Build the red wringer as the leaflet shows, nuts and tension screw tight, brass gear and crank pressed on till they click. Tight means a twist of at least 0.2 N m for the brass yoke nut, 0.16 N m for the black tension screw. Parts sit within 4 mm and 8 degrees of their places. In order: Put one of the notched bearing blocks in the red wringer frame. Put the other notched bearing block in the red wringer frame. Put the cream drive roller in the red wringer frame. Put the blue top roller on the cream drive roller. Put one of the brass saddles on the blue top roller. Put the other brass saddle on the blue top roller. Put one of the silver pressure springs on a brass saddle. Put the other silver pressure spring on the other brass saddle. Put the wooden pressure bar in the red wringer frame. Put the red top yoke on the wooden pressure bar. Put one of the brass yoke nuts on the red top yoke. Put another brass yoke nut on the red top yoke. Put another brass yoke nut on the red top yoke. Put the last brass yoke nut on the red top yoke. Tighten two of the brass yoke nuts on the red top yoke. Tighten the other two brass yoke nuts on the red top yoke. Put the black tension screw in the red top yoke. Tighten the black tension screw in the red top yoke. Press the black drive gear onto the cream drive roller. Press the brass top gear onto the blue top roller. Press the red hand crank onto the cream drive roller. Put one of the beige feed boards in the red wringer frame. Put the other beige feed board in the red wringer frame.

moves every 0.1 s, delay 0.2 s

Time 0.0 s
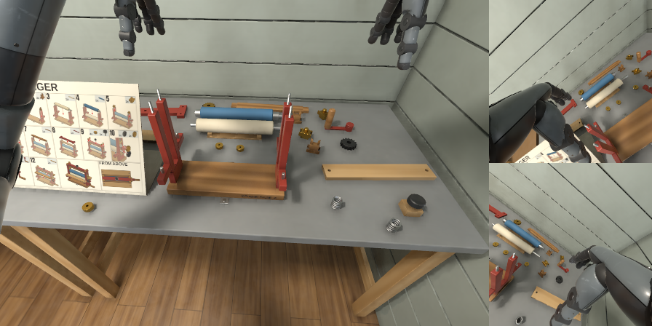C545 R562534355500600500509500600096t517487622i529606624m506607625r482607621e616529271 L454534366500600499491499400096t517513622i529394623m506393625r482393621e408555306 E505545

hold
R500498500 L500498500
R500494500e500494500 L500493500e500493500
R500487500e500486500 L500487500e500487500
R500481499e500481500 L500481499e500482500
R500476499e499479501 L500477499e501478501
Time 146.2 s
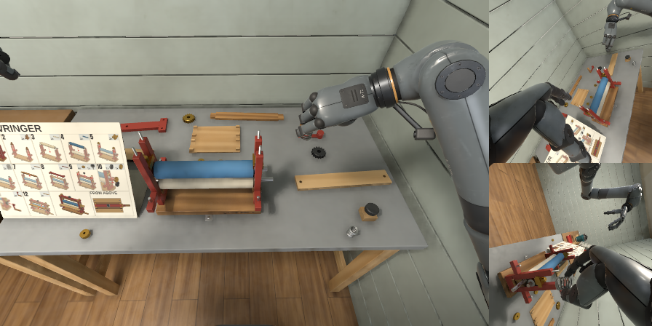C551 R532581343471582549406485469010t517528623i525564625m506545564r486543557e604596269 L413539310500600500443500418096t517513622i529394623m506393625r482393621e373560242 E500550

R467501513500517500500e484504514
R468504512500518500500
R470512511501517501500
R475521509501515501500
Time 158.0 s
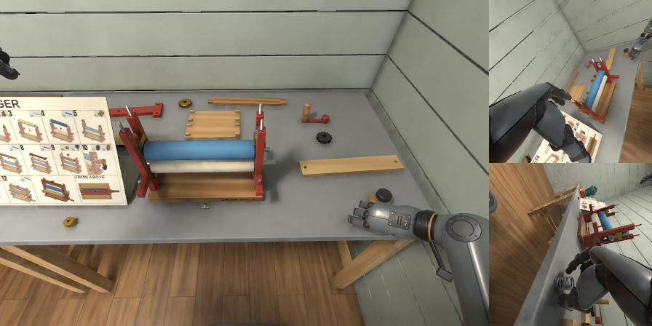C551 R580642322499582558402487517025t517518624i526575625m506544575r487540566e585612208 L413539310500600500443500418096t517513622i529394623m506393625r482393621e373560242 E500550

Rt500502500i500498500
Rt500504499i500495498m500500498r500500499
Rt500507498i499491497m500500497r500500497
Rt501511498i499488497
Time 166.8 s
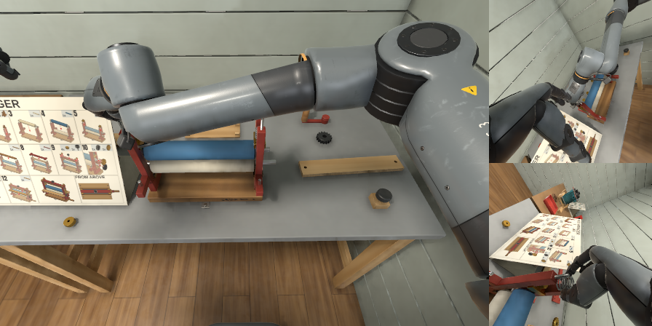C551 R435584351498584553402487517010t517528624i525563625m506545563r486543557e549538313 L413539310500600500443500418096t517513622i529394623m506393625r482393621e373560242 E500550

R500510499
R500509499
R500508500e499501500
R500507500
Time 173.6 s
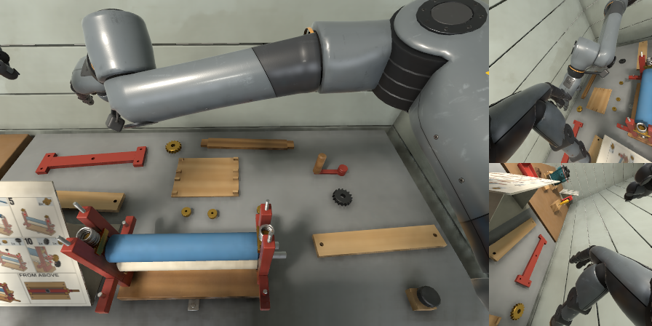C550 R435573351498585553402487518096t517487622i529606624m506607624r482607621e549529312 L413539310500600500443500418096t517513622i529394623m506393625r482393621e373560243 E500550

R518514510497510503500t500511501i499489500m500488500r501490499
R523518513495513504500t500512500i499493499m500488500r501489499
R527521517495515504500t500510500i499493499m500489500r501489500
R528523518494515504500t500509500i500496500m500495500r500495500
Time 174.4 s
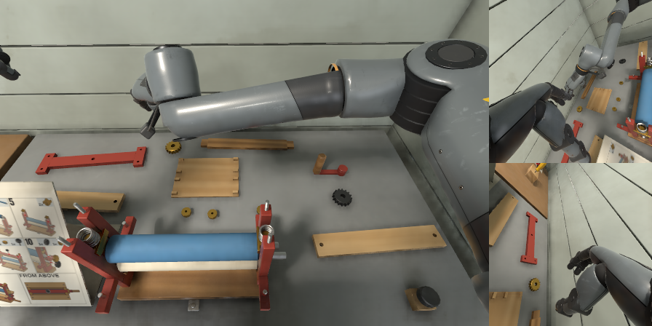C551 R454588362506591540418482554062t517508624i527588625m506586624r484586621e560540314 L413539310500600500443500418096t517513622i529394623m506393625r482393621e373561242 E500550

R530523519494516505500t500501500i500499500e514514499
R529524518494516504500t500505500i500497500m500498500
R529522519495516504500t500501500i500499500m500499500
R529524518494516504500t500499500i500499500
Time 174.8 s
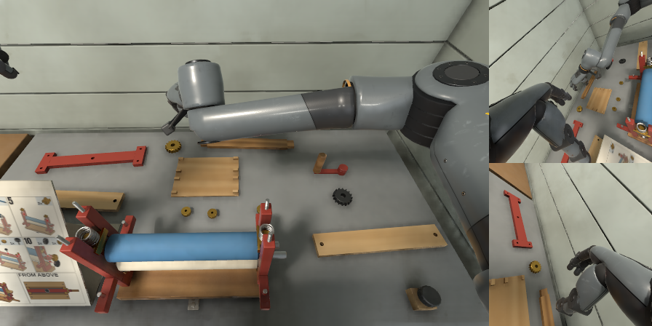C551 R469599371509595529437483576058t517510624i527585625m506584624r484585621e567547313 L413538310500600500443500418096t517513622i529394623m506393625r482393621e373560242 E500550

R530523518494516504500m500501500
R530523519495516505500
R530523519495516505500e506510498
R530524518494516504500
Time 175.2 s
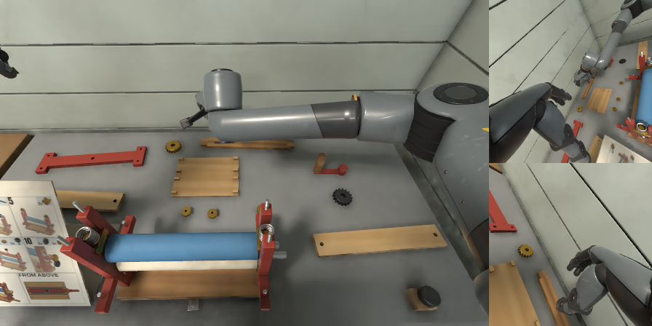C551 R480608378508598519456486589057t517510624i527584625m506584624r484585621e571553312 L413538310500600500443500418096t517513622i529394623m506393625r482393621e373560242 E500550

R529523518494516504500
R528523518495516504500
R528522517495515504500
R525519514496513504500
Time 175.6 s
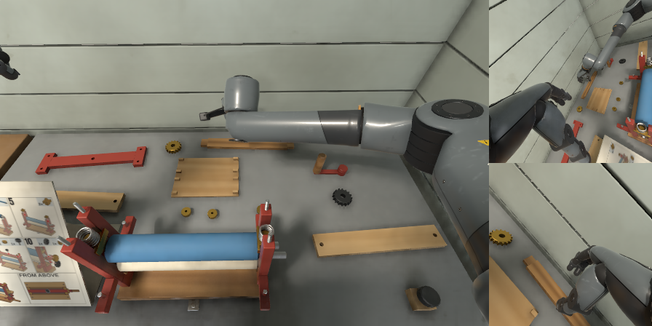C551 R493619386505600508480493598058t517510624i527584625m506584624r484585621e573558311 L413539310500600500443500418096t517513622i529394623m506393625r482393621e373560242 E500550

R520515512497511503500
R515511509497508502500
R510507506498505501500
R505504503
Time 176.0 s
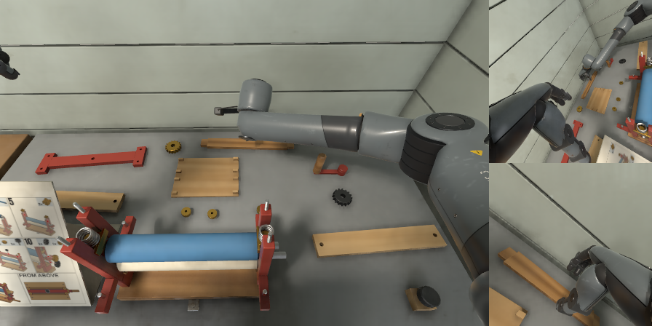C551 R503628392500600501500499600058t517510624i527584625m506584624r484585621e573564310 L413539310500600500443500418096t517513622i529394623m506393625r482393621e373560242 E500550

R501501500500501500500
hold
hold
R498506501e496500501
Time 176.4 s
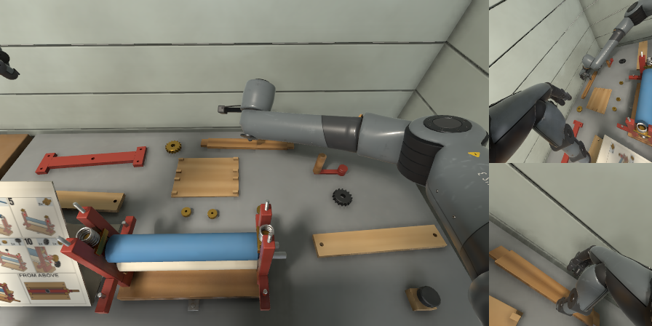C551 R505629393500600500503500600058t517510624i527584625m506584624r484585621e573564310 L413539310500600500443500418096t517513622i529394623m506393625r482393621e373560242 E500550

R496513502e493502501
R494518502
R493520502
R494519501
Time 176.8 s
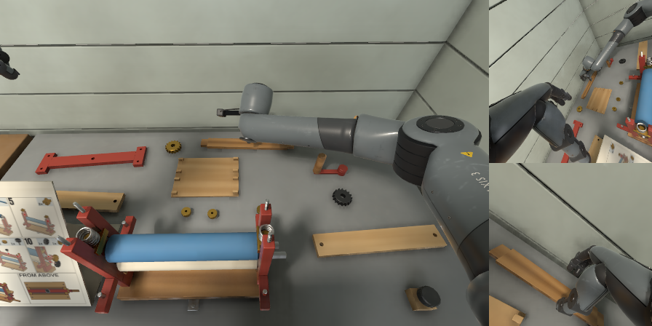C551 R503632394500600500503500600058t517510624i527584625m506584624r484585621e571564310 L413539310500600500443500418096t517513622i529394623m506393625r482393621e373560242 E500550

R497517501
R499516500
R499515500
R500513500
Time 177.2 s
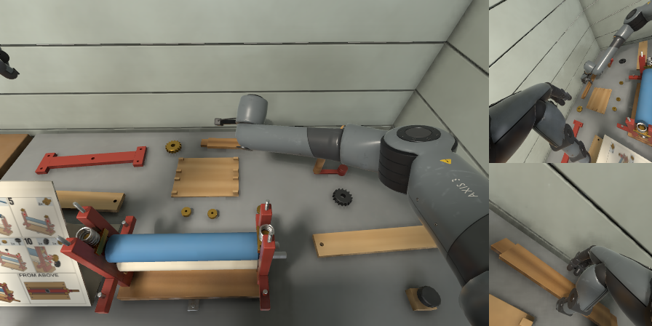C551 R501641394500600500503500600058t517510624i527584625m506584624r484585621e566570310 L413539310500600500443500418096t517513622i529394623m506393625r482393621e373560242 E500550

R500511500
R500507499
Rt500503500i500498500m500497500r500497500
Rt500508500i499492500m500492500r501492500
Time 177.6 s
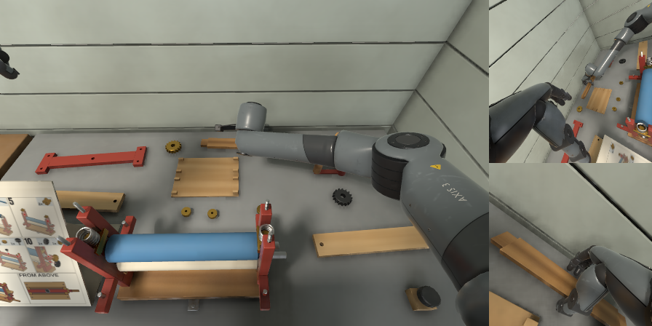C550 R501645395500600500503500600059t517509624i527584625m506584624r484585621e565572309 L413539310500600500443500418096t517513622i529394623m506393625r482393621e373560243 E500550

Rt500512500i499488500m500488500r501488500
Ri499488500m500488500r501488500
Ri499488500m500488500r501488500
Rt501511500i500501500m500502500r500495500
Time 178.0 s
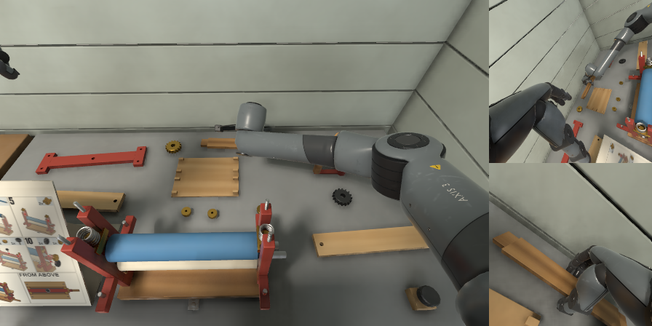C550 R501645394500600500503500600046t516513624i526576625m506576625r485576621e565572309 L413539310500600500443500418096t517513622i529394623m506393625r482393621e373560243 E500550

Rt501505499i500497499m500500499r500499500
R501505500t502518496i499491497m500497498r500498499
Rt503529492i499483495m500491497r500495499
Rt504533491i499483495m500491498
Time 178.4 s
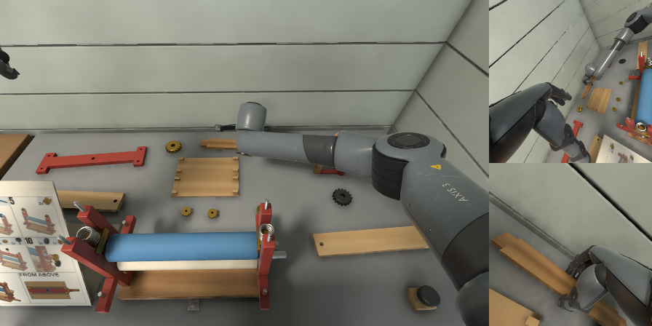C550 R501645394500600500502500600040t516516624i526572625m506573624r485571621e565572309 L413539310500600500443500418096t517513622i529394623m506393625r482393621e373560243 E500550

Rt504534491i498482495m500490498
hold
Rr500495499
R501499500
R501494500
R501488501
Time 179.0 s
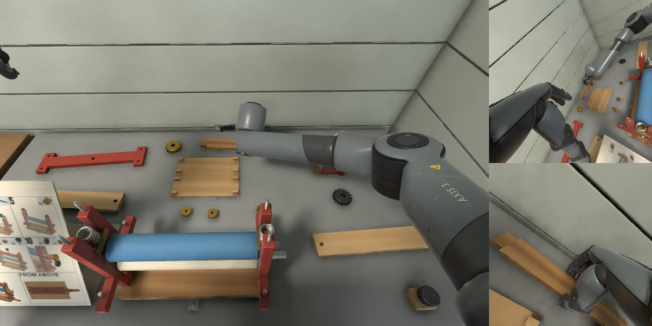C550 R501645394500600500503500600036t516517623i526569624m506570624r485569621e565572309 L413539310500600500443500418096t517513622i529394623m506393625r482393621e373560243 E500550

R500484500
R500480499e505488503
R500479500e505487503
R500482501e504490502
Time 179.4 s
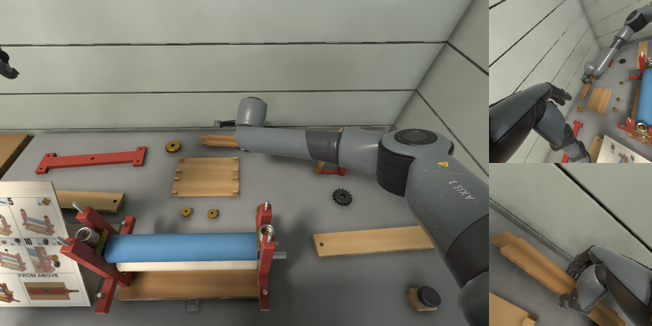C551 R501640394500600500503500600036t516517624i526569624m506570624r485569621e566570309 L413539310500600500443500418096t517513622i529394623m506393625r482393621e373560242 E500550

R500487500
R500492500
hold
hold
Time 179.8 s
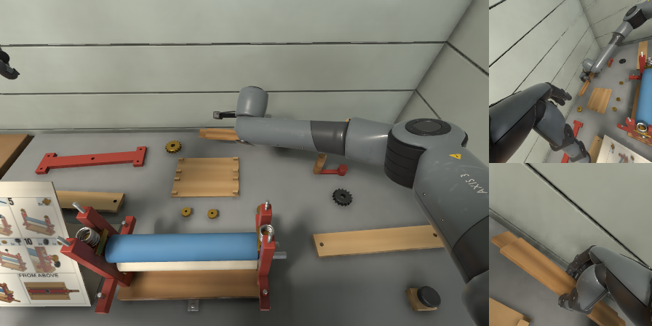C551 R501633394500600500503500600036t516517624i526569624m506570624r485569621e569566310 L413539310500600500443500418096t517513622i529394623m506393625r482393621e373560242 E500550

hold
B496500500
B484500500
B468500500
B456500500
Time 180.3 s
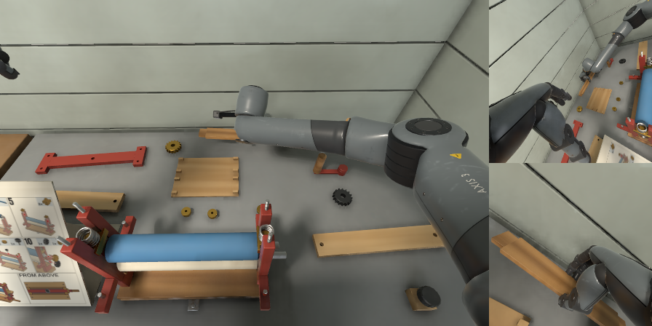C551 R501634394500600500503500600036t516517624i526569624m506570624r485569621e569566310 L413539310500600500443500418096t517513622i529394623m506393625r482393621e373560242 E500550

B450500501
B452500501
B460500500
B475500500
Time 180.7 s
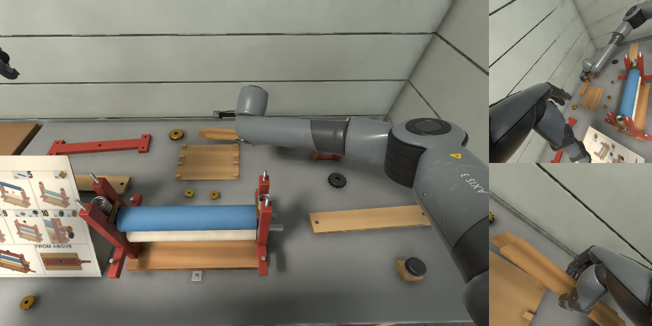C550 R501633394500600500503500600036t516517624i526569624m506570624r485569621e568566309 L413539311500600500443500418096t517513622i529394623m506393625r482393621e373560241 E500550

hold
hold
hold
hold
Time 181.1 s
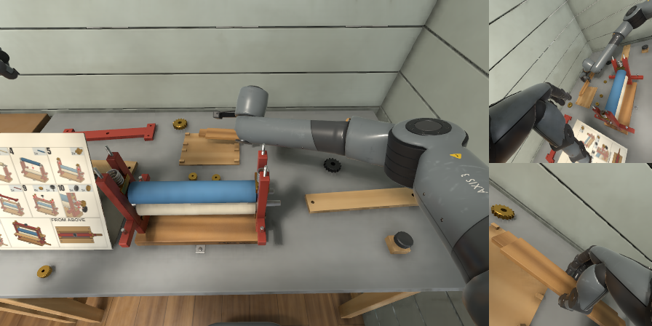C550 R501633394500600501503499600036t516517624i526569624m506570624r485569621e569566311 L413539310500600500443500418096t517513622i529394623m506393625r482393621e373560243 E500551

hold
hold
hold
hold
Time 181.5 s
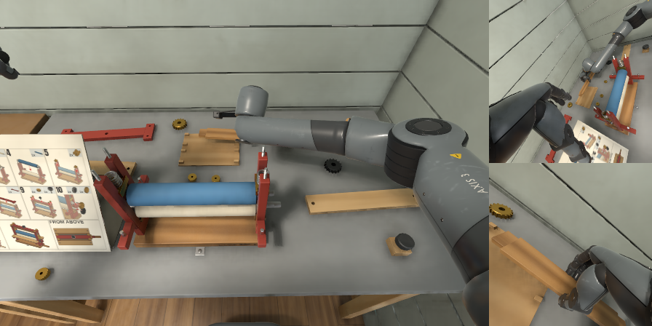C550 R501633394500600500503500600036t516517624i526569624m506570624r485569621e569566311 L413539310500600500443500418096t517513622i529394623m506393625r482393621e373560243 E500550

R500492500
R500483499
R500474499t503533490m500490496
R501467500
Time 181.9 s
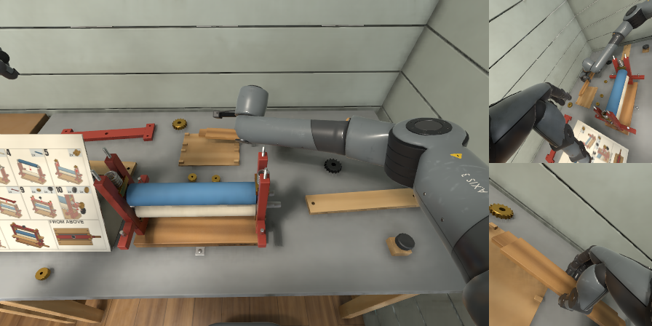C551 R501632394500600500503500600036t516517624i526569624m506570624r485569621e569565310 L413539310500600500443500418096t517513622i529394623m506393625r482393621e373560242 E500550

R501459501
R500454500e505476503
R500449500e505473502
R500448500e502476502
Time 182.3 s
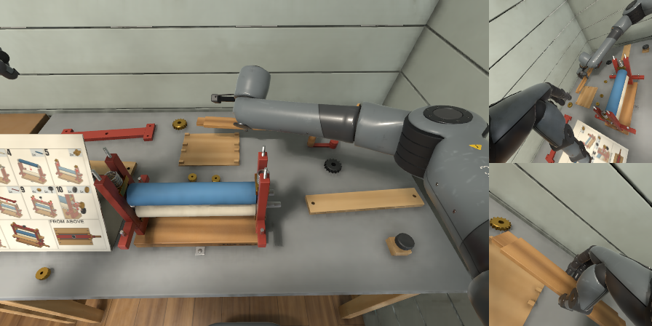C551 R501616394500600500503500600036t516517623i526569624m506570624r485569621e572557311 L413539310500600500443500418096t517513622i529394623m506393625r482393621e373560242 E500550

R500448500e502476500
R500448500499499500500e500475500
R499449497e499477500
R498449494e499476499
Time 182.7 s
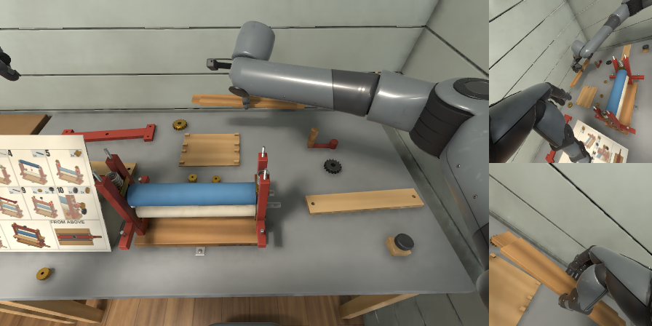C551 R502597394500600500503500600036t516517623i526569624m506570624r485569621e573549312 L413539310500600500443500418096t517513622i529394623m506393625r482393621e373561242 E500550

R495451488
R492454481
R488462472
R485472464499499500500
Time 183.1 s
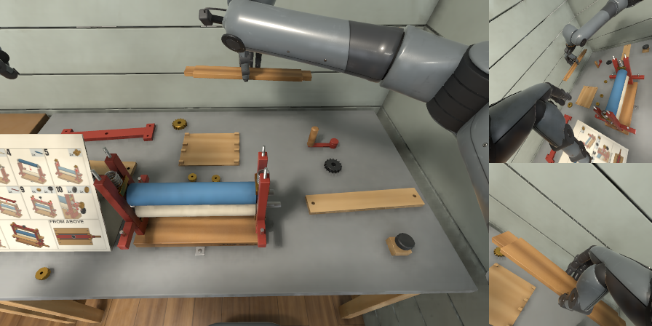C551 R500572390500600500502500600036t516517623i526569624m506570624r485569621e573536311 L413539310500600500443500418096t517513622i529394623m506393625r482393621e373560242 E500550

R482484457
R480493454499499499500e502493498
R480498454e499493499
R480500453499499500500e497495500
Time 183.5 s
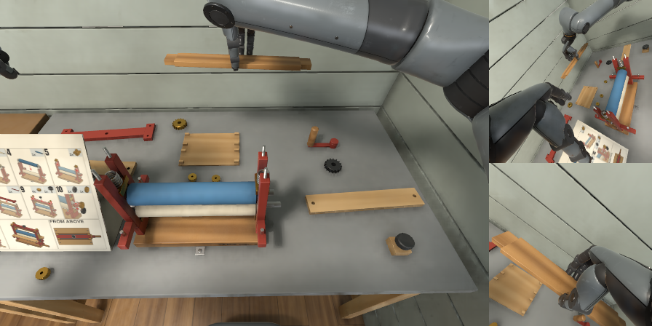C551 R493562373500600499500501600036t516517623i526569624m506570624r485569621e574532310 L413539310500600500443500418096t517513622i529394623m506393625r482393621e373560242 E500550

R479500453e495497501
R479500453499499500500e492495501
R479500453
R479500453499499499500
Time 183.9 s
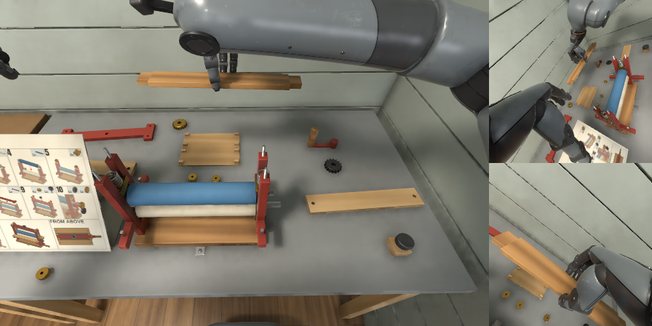C551 R485561355500600499499501600036t516517623i526569624m506570624r485569621e574531310 L413539310500600500443500418096t517513622i529394623m506393625r482393621e373560242 E500550

R479502452e483493502
R480505454499499500500t502533491e484484499
R482514459499499500500e484487499
R485522466
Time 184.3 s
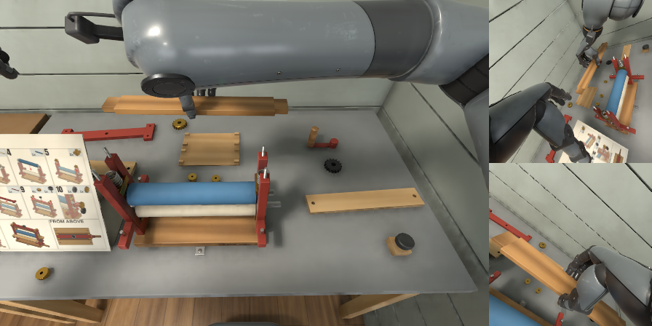C551 R477562334501600499498501600036t516517623i526569624m506570624r485569621e568528311 L413539310500600500443500418096t517513622i529394623m506393625r482393621e373560242 E500550

R492528480500499500500
R498529494
R500524499
R500516500499500500500
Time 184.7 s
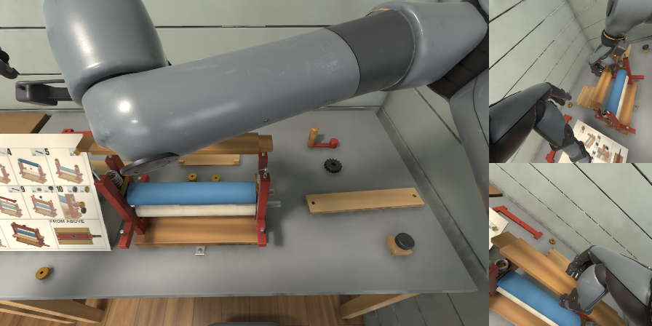C550 R471572320501600499497501600036t515517623i526569624m506570624r485570621e562528312 L413539310500600500443500418096t517513622i529394623m506393625r482393621e374560243 E500550

R500508500
R500502500
hold
hold
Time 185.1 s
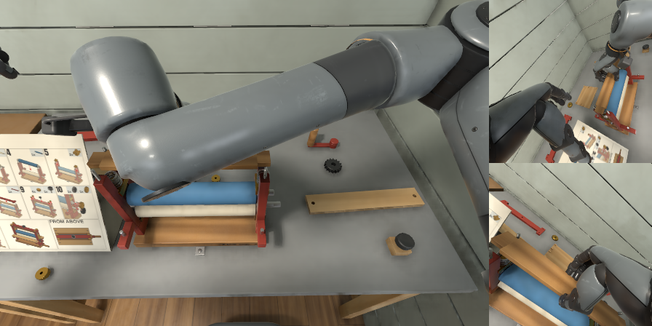C551 R470579320501600498497502600036t515517623i526569624m506570624r485570621e561531312 L413539310500600500443500418096t517513622i529394623m506393625r482393621e373560242 E500550

hold
hold
R502503498501500500500
R503507498502500499500
R502507498
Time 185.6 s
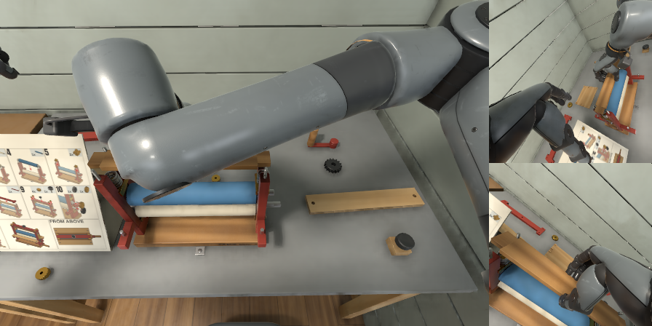C551 R471579320501600498497502600036t515517623i526569624m506570624r485570621e561531312 L413539310500600500443500418096t517513622i529394623m506393625r482393621e373560242 E500550

R501505499501500500500
R500504500
R500504500
R500504499
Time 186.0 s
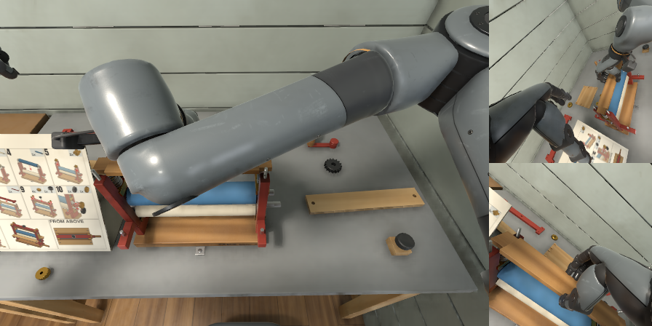C551 R471582320502600500497500600036t515517623i526569624m506570624r485570621e561532312 L413539310500600500443500418096t517513622i529394623m506393625r482393621e373560242 E500550

R500504499
R500502500
Rt504533491m500489495r500494498
hold
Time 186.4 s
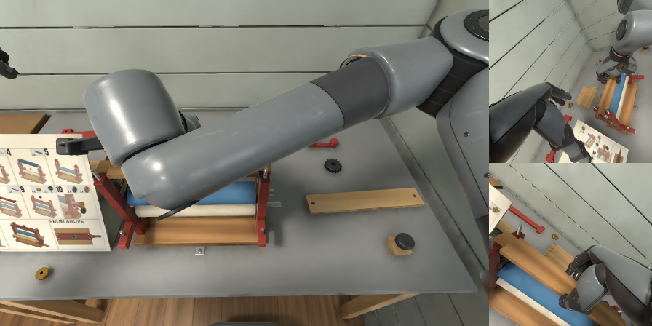C551 R471584319502600500497500600036t515517623i526569624m506570624r485570621e561533313 L413539310500600500443500418096t517513622i529394623m506393625r482393621e373560242 E500550

hold
R501503500
R501507500
R500508500
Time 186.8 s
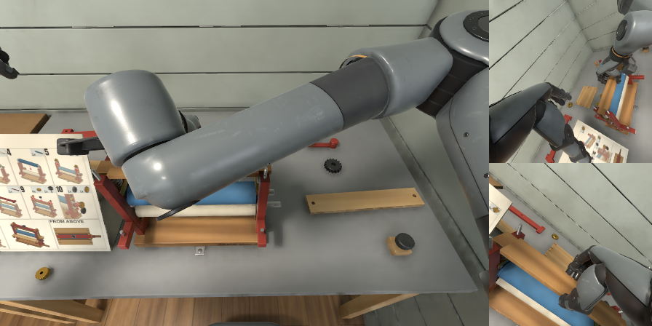C551 R471585320502600500497500600036t516517623i526569624m506569624r485569621e562533313 L413539310500600500443500418096t517513622i529394623m506393625r482393621e373560242 E500550

R500507499t502525495i499487497m500492498r500497499
R500504499t501509499i500496499m500497499r500499500e500498500
Rt500499500i500501500m500501500r500501500
Rt500499500i500501500m500501500r500501500
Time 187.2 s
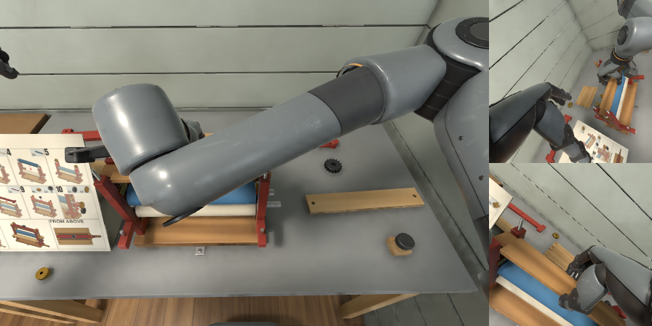C551 R471588319502600500497500600037t516516624i526569625m506570624r485569621e561534313 L413539310500600500443500418096t517513622i529394623m506393625r482393621e373560242 E500550

Rt500499500i500502500m500502500r500502500
R500500500t500498500i500502500m500502500r500502500
Rt500496500i501507500m500506500r499507500
Rt501494499i501510500m500510500r499510500
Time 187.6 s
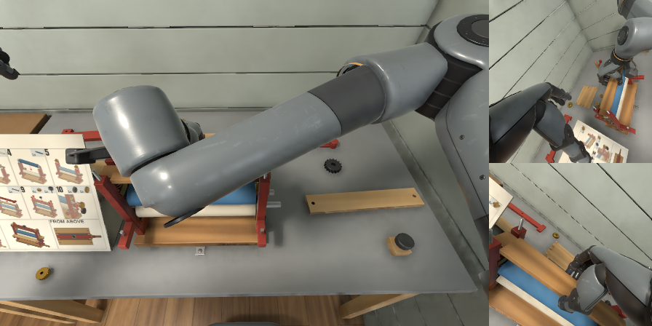C551 R471588319502600500497500600042t516514624i526572625m506572624r485572621e561534313 L413539310500600500443500418096t517513622i529394623m506393625r482393621e373560242 E500550

Rt501497500r499509500
Rt501499500
Rt500501500
Rt500502500
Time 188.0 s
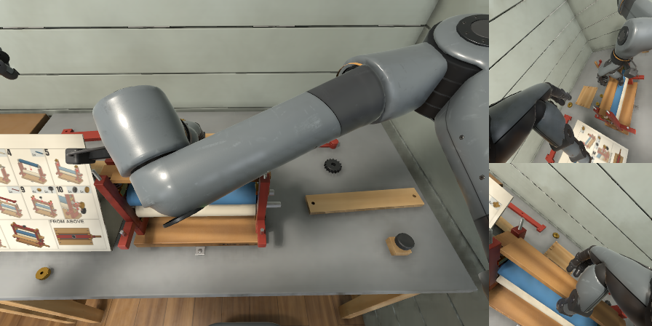C551 R471588319502600500497500600055t517510623i527582625m506582624r484582621e561534313 L413539310500600500443500418096t517513622i529394623m506393625r482393621e373560242 E500550

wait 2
R500495500
R500488500
R500481500
R500478500
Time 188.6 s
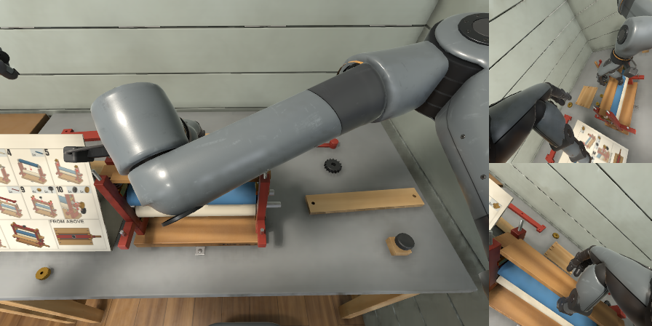C551 R471586319502600500497500600054t517512623i527582625m506582624r484582621e561533313 L413539310500600500443500418096t517513622i529394623m506393625r482393621e373560242 E500550

R501477500
R501477500
R500482500
R500487500
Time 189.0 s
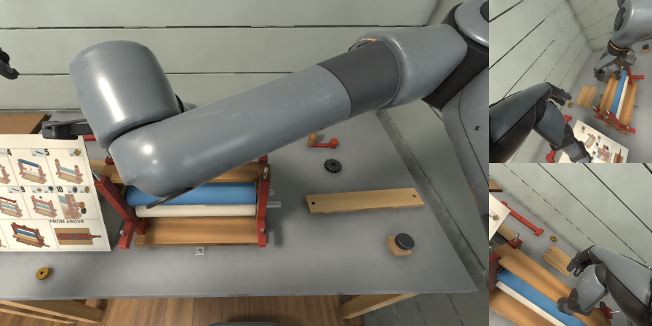C551 R471577319502600500497500600054t517512623i527582625m506582624r484582621e562530312 L413539310500600500443500418096t517513622i529394623m506393625r482393621e373560242 E500550

R500493500
hold
hold
L500499500
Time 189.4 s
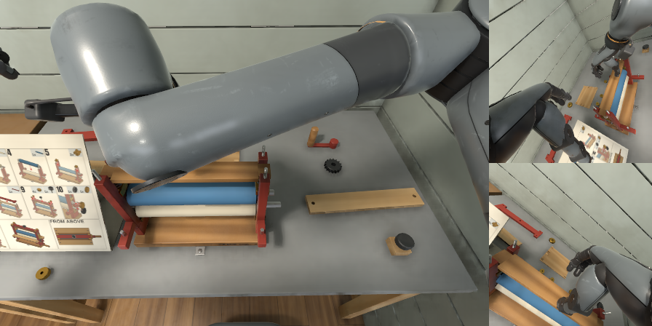C551 R471572320502600500497500600054t517512623i527582625m506582624r484582621e562527311 L413539310500600500443500418096t517513622i529394623m506393625r482393621e373560242 E500550

R500496500e500493499 L500495500e500495500
R500488500e500485499 L500488500e500488500
R500480499e500480500 L501480499e500481500
R501475499e500478500 L501475499e500476501
R501474500e500477500 L501474500e500474501
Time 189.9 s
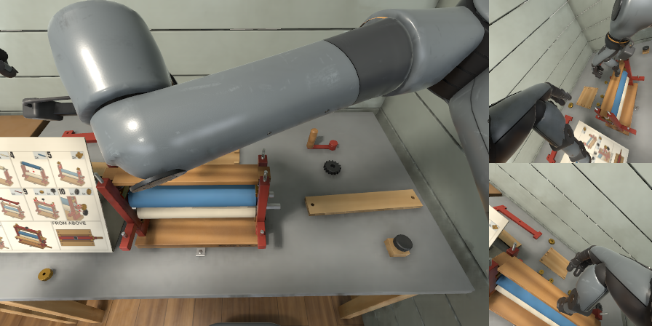C551 R471571320502600500497500600054t517512623i527582625m506582624r484582621e562528311 L413538310500600500443500418096t517513622i529394623m506393625r482393621e373561242 E500551

R500476500e500477500 L500476500e500476500
R500478500e500478500 L500478500e500478500
R500480500e500479500 L500480500e500481500
R500485500e500481500 L500485500e501485499
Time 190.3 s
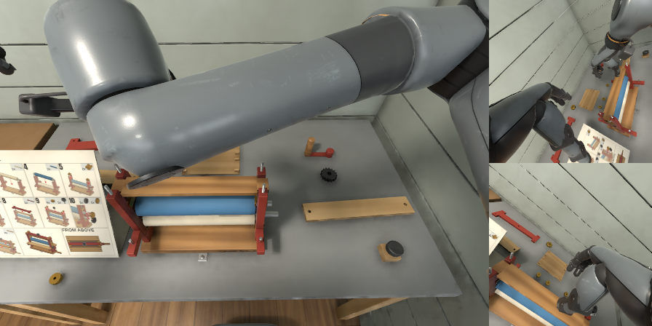C551 R471570319502600500497500600054t517512623i527582625m506582624r484582621e562527311 L413537310500600500443500418096t517513622i529394623m506393625r482393621e373560243 E500550

Le500494497
hold
R500500500 L500500500
hold
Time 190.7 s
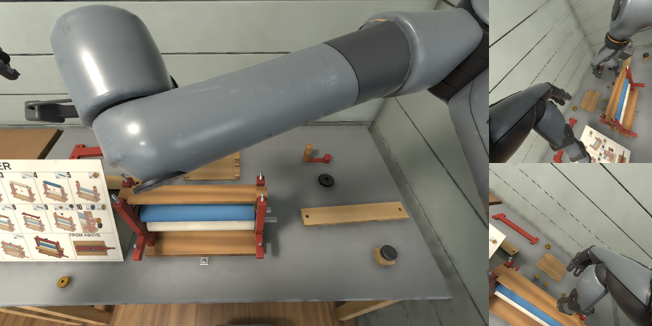C550 R471572320502600500497500600054t517512623i527582625m506582624r484582621e562527311 L413539310500600500443500418096t517513622i529394623m506393625r482393621e373560242 E500550

hold
hold
B500500492
B500500476
L501500501 B500500457
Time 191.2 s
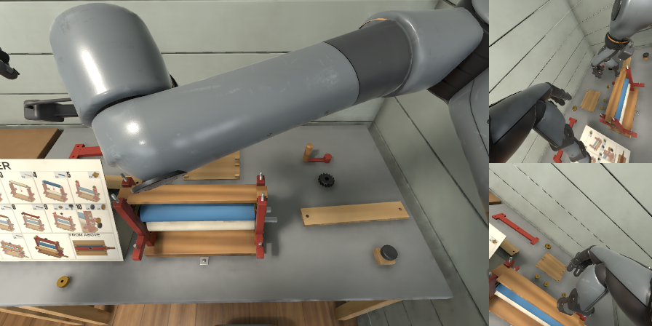C551 R471572320502600500497500600054t517512623i527582625m506582624r484582621e562527311 L413539310500600500443500418096t517513622i529394623m506393625r482393621e374560243 E500550

R503500501 L503499502 B500500444
L504499502 B500500437
B500500437
B500500442
